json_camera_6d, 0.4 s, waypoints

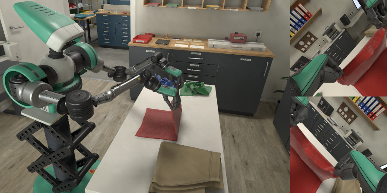R 142 49 1073, 24 89 40, 97 -23 -9, 0, tips 14 38 125, 20 51 126, 4 54 126, -13 47 122, -28 49 109. L 197 -54 1277, 24 89 40, -84 -1 54, 0, tips 13 -43 124, 21 -45 124, 3 -53 126, -13 -47 122, -28 -49 109. Base. Camera 1520, 2 -88 -47
{"right": {"position": [0.142, 0.049, 1.073], "rotation": [-0.007, -0.407, 0.914, 0.970, -0.225, -0.092], "gripper": 0.000, "thumb": [0.014, 0.038, 0.125], "index": [0.020, 0.051, 0.126], "middle": [0.004, 0.054, 0.126], "ring": [-0.013, 0.047, 0.122], "little": [-0.028, 0.049, 0.109]}, "left": {"position": [0.197, -0.054, 1.277], "rotation": [-0.483, 0.462, -0.743, -0.842, -0.015, 0.539], "gripper": 0.000, "thumb": [0.013, -0.043, 0.124], "index": [0.021, -0.045, 0.124], "middle": [0.003, -0.053, 0.126], "ring": [-0.013, -0.047, 0.122], "little": [-0.028, -0.049, 0.109]}, "base": [0.000, 0.000, 0.000]}

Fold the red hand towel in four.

{"right": {"position": [0.099, 0.068, 1.091], "rotation": [-0.007, -0.406, 0.914, 0.971, -0.221, -0.091], "gripper": 0.000, "thumb": [0.019, 0.075, 0.107], "index": [0.019, 0.032, 0.117], "middle": [0.005, 0.043, 0.121], "ring": [-0.013, 0.047, 0.122], "little": [-0.028, 0.049, 0.109]}, "left": {"position": [0.153, -0.036, 1.296], "rotation": [-0.484, 0.461, -0.744, -0.843, -0.018, 0.537], "gripper": 0.000, "thumb": [0.020, -0.076, 0.107], "index": [0.019, -0.031, 0.116], "middle": [0.005, -0.041, 0.120], "ring": [-0.013, -0.047, 0.122], "little": [-0.028, -0.049, 0.109]}, "base": [0.000, 0.000, 0.000]}
